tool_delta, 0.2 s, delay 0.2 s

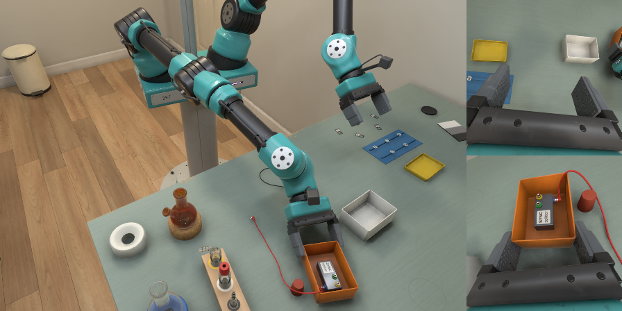R 186 628 402, 21 47 -86, -97 0 -24, 80. L 356 483 705, 39 60 -70, -87 0 -49, 93. Camera 659, 0 66 75, 100 1 0

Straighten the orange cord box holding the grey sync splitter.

R498479495504501498513 L500500500
